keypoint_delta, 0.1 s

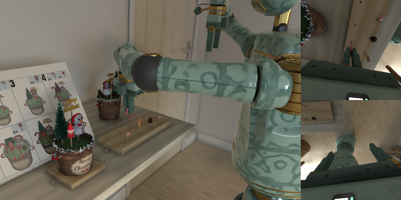R 255 118 989, 0 100 0, 45 0 90, 110. L -64 354 863, 5 100 8, 81 0 -59, 7. Camera 1289, 2 34 94, 100 -5 0

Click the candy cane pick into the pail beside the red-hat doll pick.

R500500500 L500500500495500504506500496
